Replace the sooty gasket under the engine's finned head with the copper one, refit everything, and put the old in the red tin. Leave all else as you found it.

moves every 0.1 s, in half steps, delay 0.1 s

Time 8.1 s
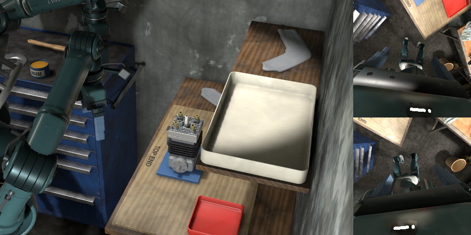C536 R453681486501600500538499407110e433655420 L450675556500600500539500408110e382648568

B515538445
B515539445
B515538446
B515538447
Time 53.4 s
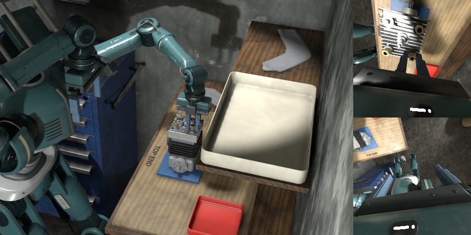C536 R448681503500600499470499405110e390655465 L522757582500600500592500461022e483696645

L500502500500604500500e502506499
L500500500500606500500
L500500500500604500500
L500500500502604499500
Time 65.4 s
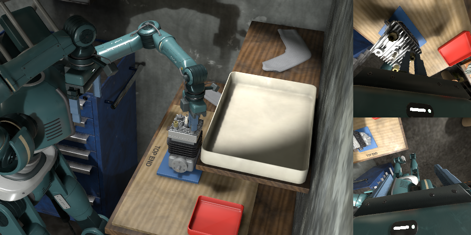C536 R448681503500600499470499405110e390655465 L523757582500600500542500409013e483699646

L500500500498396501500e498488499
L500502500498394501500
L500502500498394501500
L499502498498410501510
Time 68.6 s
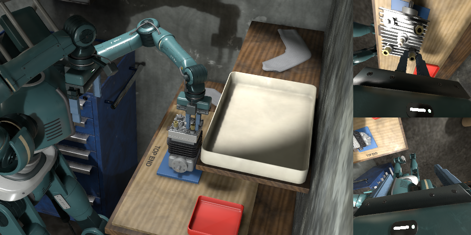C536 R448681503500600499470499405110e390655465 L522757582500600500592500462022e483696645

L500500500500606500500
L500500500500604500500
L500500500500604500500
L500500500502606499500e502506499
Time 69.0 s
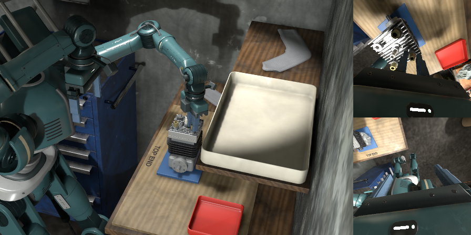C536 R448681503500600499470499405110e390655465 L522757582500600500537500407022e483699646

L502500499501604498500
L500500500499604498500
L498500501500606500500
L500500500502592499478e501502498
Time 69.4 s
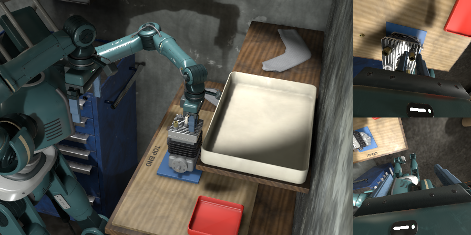C536 R448681503500600499470499405110e390655465 L522757582500600500460500408022e484701646

L502500499500516500500
L500500500500438500500
L500500500500402500500
L500500500498396501500e498488499
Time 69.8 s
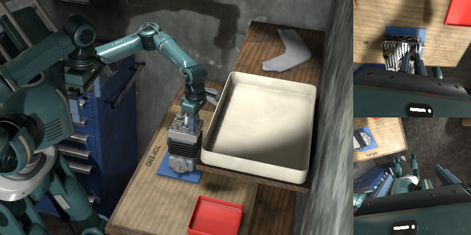C536 R448681503500600499470499405110e390655465 L523757582500600500464500407013e484701646

L500500500498394501500
L500500500499394502500
L500500500498396501500
L500500500498396501500e496488501
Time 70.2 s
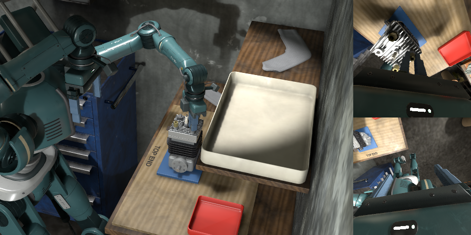C536 R448681503500600499470499405110e390655465 L523757582500600501542500409013e483699646

L500500500498394501500
L500500500498394501500
L500500500498396501500e496488499
L500500500498402501500
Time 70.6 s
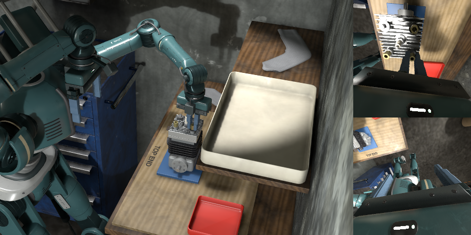C536 R448681503500600499470499405110e390655465 L522757582500600501594500465013e483697645

L500500500498438501500
hold
hold
hold
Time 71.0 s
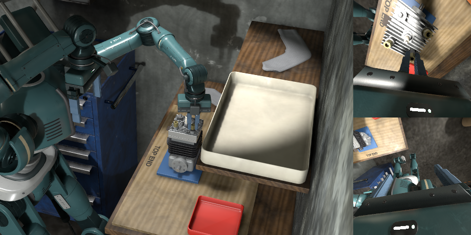C536 R448681503500600499470499405110e390655465 L522757582500600501600500502013e483695645

L500500500498544501510
L500500500498588501509
L500500500499602498500e501508504
L500500500499604498500
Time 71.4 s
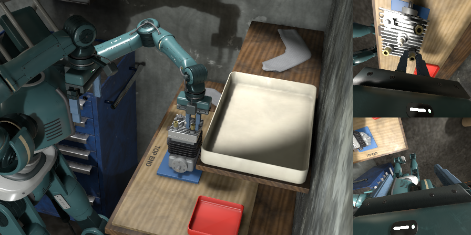C536 R448681503500600499470499405110e390655465 L522757582500600500592500461022e483697645

L499500498500606500500
L500500500500606500500
L500500500500604500500e501504502
L500500500502604499500
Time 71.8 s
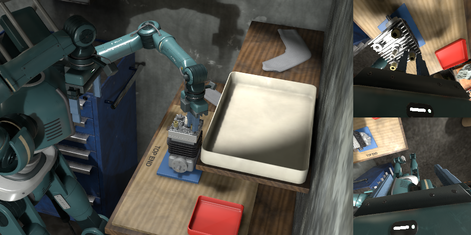C536 R448681503500600499470499405110e390655465 L522757582500600500537500407022e483699646

L502500499501606498500
L500500500499606498500
L498500501500604500500
L500500500502590499478e501502498
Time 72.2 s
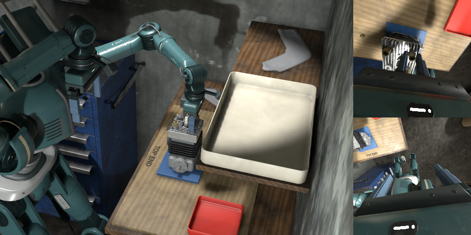C536 R448681503500600499470499405110e390655465 L522757582500600500460500408022e484701646

L502500499500518500500
L500500500500438500500
L500500500500400500500
L500500500498396501500e498488499
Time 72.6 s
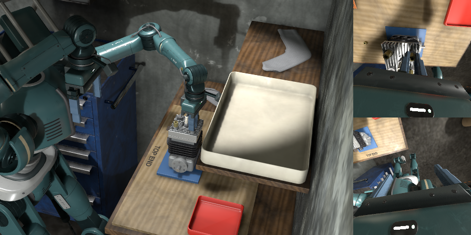C536 R448681503500600499470499405110e390655465 L523757582500600500465500406013e484701646

L500500500498396501500
L500500500499396502500
L500500500498396501500
L500500500498396501500e498488499
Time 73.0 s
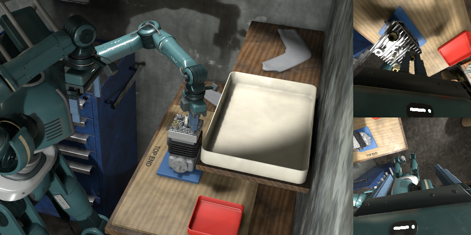C536 R448681503500600499470499405110e390655465 L523757582500600500541500409013e483699646

L500500500498394501500
L500500500498394501500
L499500498498396501500
L499500498498410501510e496488499
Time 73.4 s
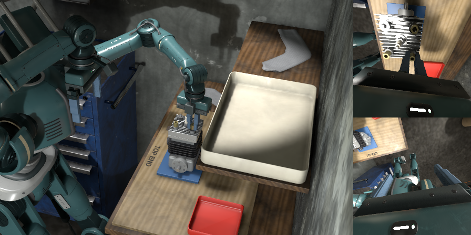C536 R448681503500600499470499405110e390655465 L522757582500600501594500466013e483697645

L499500498498482501509
L500500500498562501500
L501500502500598500500
L501500502499606498500e502508501
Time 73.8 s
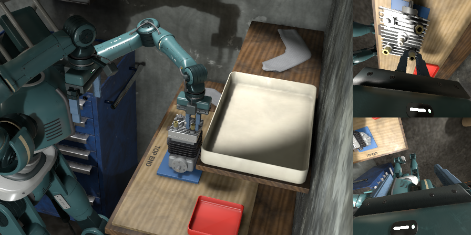C536 R448681503500600499470499405110e390655465 L522757582500600500592500461022e483696645

L500500500499604498500
L500500500500606500500
L500500500502606499500
L500500500502604499500e502506499
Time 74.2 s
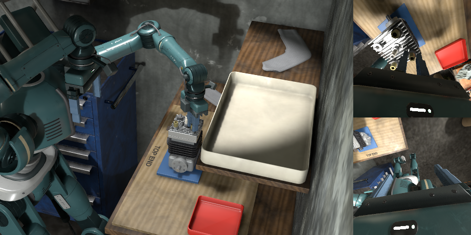C536 R448681503500600499470499405110e390655465 L522757582500600500537500407022e483699646

L500500500500604500500
L500500500500606500500
L500500500499604498500
L500500500499590498478e500500500
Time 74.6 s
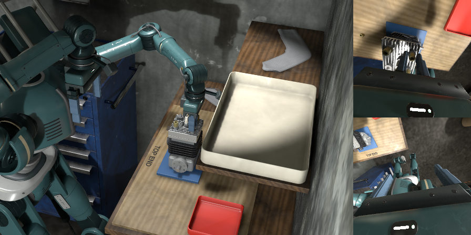C536 R448681503500600499470499405110e390655465 L522756582500600500460500408022e484701646

L500500500500518500500
L500500500500438500500
L500500500501402502500
L500500500501396502500
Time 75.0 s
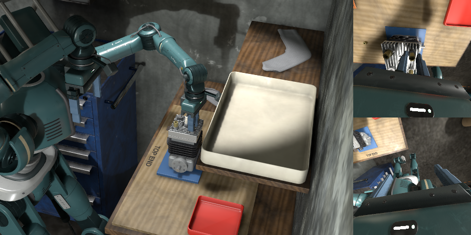C536 R448681503500600499470499405110e390655465 L522757582500600500465500406019e484701646

L500500500500396500500
L500500500500396500500e496484499
L500500500498394501500
L500500500498394501500
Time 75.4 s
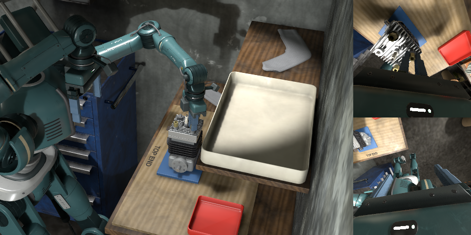C536 R448681503500600499470499405110e390655465 L522756582500600500541500409015e483699646

L500500500498394501500
L500500500498394501500
L500500500498394501500e497486497
L500500500498410501510
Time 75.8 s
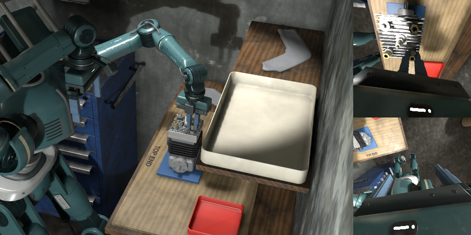C536 R448681503500600499470499405110e390655465 L522756582500600500594500466015e483697645

L500500500500484500507
L500500500500562500500
L500500500500598500500
L500500500500604500500e501506502
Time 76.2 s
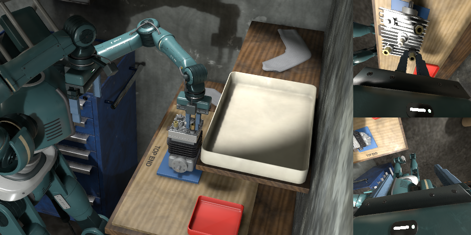C536 R448681503500600499470499405110e390655465 L522756582500600500592500461022e483696645

L500500500499604498500
L500498500499606498500
L500500500500606500500
L500502500502604499500e503504497
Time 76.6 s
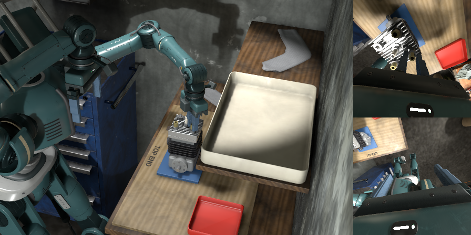C536 R448681503500600499470499405110e390655465 L522756582500600500537500407022e483699646

L502500499501604498500
L500500500500606500500
L500500500500606500500
L500500500500590500478
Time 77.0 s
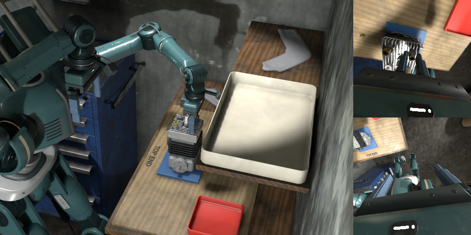C536 R448681503500600499470499405110e390655465 L522756582499600500460500408022e484700646

L500500500500518500500
L500500500500438500500e498488499
L500498500500402500500
L500498500500396500500
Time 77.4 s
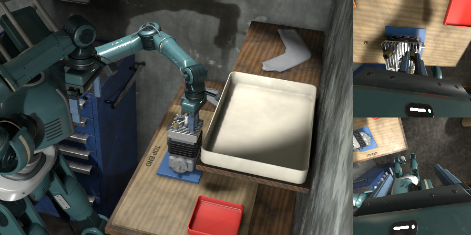C536 R448681503500600499470499405110e390655465 L523756582500600500464500407014e484701646

L500498500501394502500
L500498500499394502500e498488499
L500496500498394501500
L500496500500394500500
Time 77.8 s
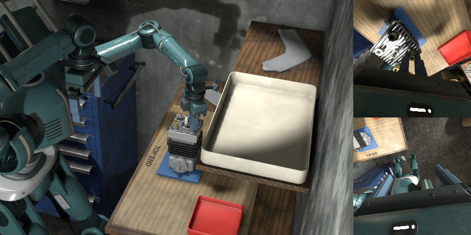C536 R448681503500600499470499405110e390655465 L523756582499600500542500409014e483699646

L500496500500396500500
L500494500500394500500e495484497
L500494500498396501500
L499494498498404501500
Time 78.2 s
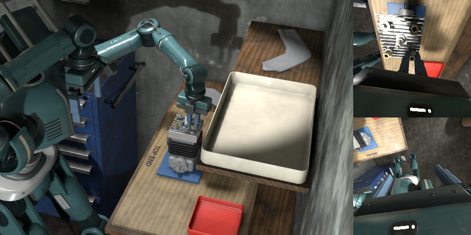C536 R448681503500600499470499405110e390655465 L523756582500600500594500466014e483696645

L500498500500438500500
hold
L500502500
L498502501500500500500
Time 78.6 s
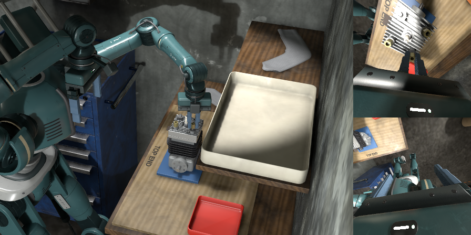C536 R448681503500600499470499405110e390655465 L523755582500600500600500502014e482695645

hold
L498494501
L490466503
L475438507
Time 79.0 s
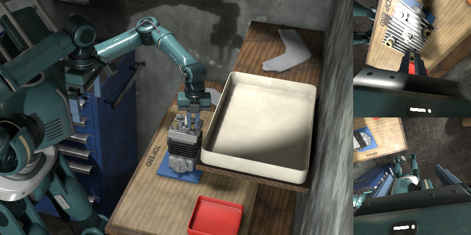C536 R448681503500600499470499405110e390655465 L522754582500600500600500502014e482695645

L442446517500492500500e471470532
L414470527500484500500
L403488534501482502500
L405496541501482502500
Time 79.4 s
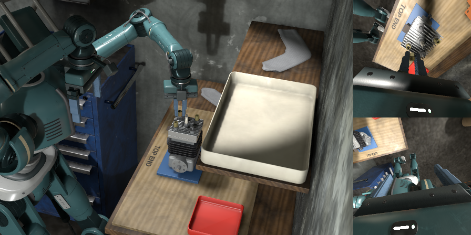C536 R448681503500600499470499405110e390655465 L508744587501600500600499510014e476690653

L424516557501482502500
L450538571501480502500
L487558576501480502500
L518566576500482500500e464546551
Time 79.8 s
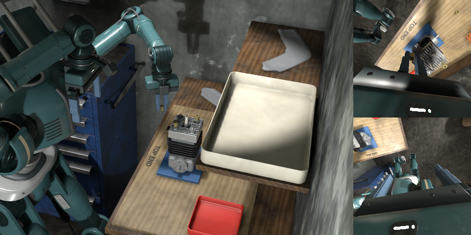C536 R448681503500600499470499405110e390655465 L494750600500600500597500524014e467695667

L531570572500482500500e469542539
L537570571500482500500e473542532
L537570571502482499500e477538525
L537570571502482499500e477534523
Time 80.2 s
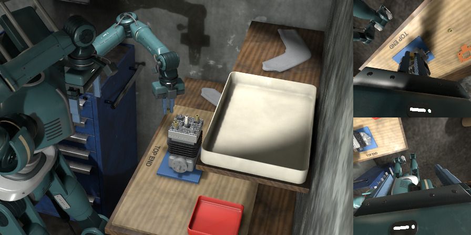C536 R448681503500600499470499405110e390655465 L501765615500600499593501537014e460705677

L537570571500482500500
L537570571499482498500
L537568569499482498500
L537568569500482500500
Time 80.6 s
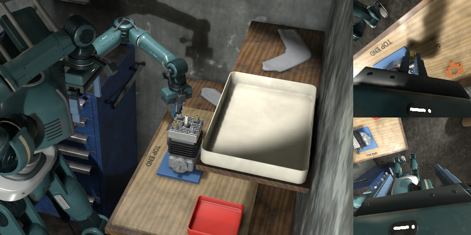C536 R448681503500600499470499405110e390655465 L509781631500600499587500549014e456712681

L537570571
L536570567e504522501
L528572553
L517568535
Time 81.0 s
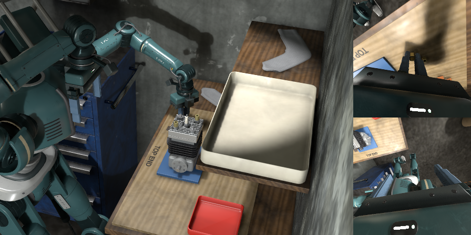C536 R448681503500600499470499405110e390655465 L517796646499600499584501555014e456716682

L510550516
L503530503
L499514498
hold
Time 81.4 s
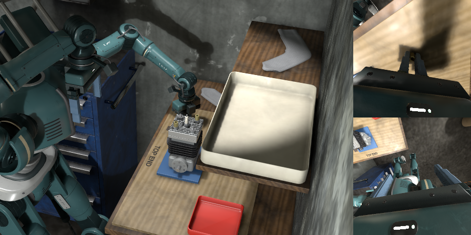C536 R448681503500600499470499405110e390655465 L519806649500600500584500554014e459719680

hold
hold
L499504498500498500514
hold
L500502500500500500500
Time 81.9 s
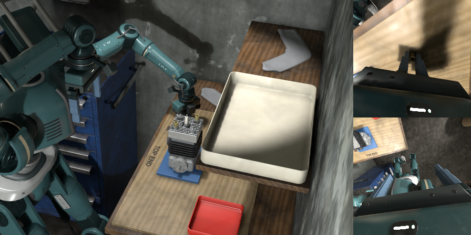C536 R448681503500600499470499405110e390655465 L519806649500600500583500555021e459719680

hold
hold
hold
L499462498
L498426492500506500500
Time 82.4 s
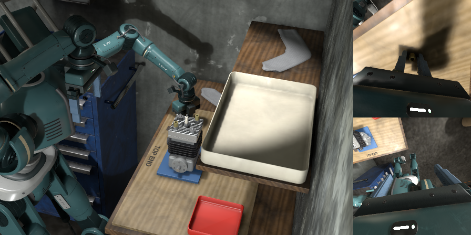C536 R448681503500600499470499405110e390655465 L519806649500600500584500555028e459719680

L496410476500538500500
L492412461502574499500
L491412449502590499500
L490414445502592499500
